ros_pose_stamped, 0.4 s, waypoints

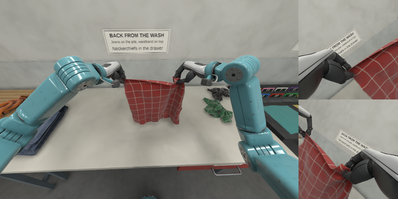R 536 -133 1192, 30 38 -87, 85 31 42, 0, tips 17 44 122, 23 57 125, 4 53 123. L 536 122 1192, 40 -21 -89, -90 8 -43, 0, tips 15 -46 122, 21 -55 126, 3 -47 124. Base. Head 0 42. Camera 127 0 1449, 74 0 -67, 0 -100 0
right_pose: {position: {x: 0.5361, y: -0.1326, z: 1.1924}, orientation: {x: 0.533, y: 0.808, z: 0.250, w: 0.019}}
right_gripper: {position: 0.0000}
right_thumb: {thumb_x: 0.0166, thumb_y: 0.0445, thumb_z: 0.1223}
right_index: {index_x: 0.0231, index_y: 0.0567, index_z: 0.1252}
right_middle: {middle_x: 0.0043, middle_y: 0.0528, middle_z: 0.1231}
left_pose: {position: {x: 0.5357, y: 0.1217, z: 1.1921}, orientation: {x: -0.644, y: 0.729, z: -0.219, w: 0.084}}
left_gripper: {position: 0.0000}
left_thumb: {thumb_x: 0.0145, thumb_y: -0.0457, thumb_z: 0.1223}
left_index: {index_x: 0.0208, index_y: -0.0548, index_z: 0.1260}
left_middle: {middle_x: 0.0033, middle_y: -0.0467, middle_z: 0.1236}
base: {forward: 0.0000, left: 0.0000, turn_left: 0.000}
head: {pan: 0.000, tilt: 0.736}

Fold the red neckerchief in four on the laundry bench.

right_pose: {position: {x: 0.5361, y: -0.1329, z: 1.1925}, orientation: {x: 0.533, y: 0.808, z: 0.250, w: 0.019}}
right_thumb: {thumb_x: 0.0187, thumb_y: 0.0672, thumb_z: 0.1104}
right_index: {index_x: 0.0199, index_y: 0.0381, index_z: 0.1170}
right_middle: {middle_x: 0.0046, middle_y: 0.0481, middle_z: 0.1209}
left_pose: {position: {x: 0.5356, y: 0.1219, z: 1.1923}, orientation: {x: -0.644, y: 0.729, z: -0.219, w: 0.084}}
left_gripper: {position: 0.0001}
left_thumb: {thumb_x: 0.0187, thumb_y: -0.0689, thumb_z: 0.1104}
left_index: {index_x: 0.0195, index_y: -0.0329, index_z: 0.1155}
left_middle: {middle_x: 0.0045, middle_y: -0.0410, middle_z: 0.1204}
base: {forward: 0.0001, left: -0.0003, turn_left: 0.000}
head: {pan: 0.000, tilt: 0.738}
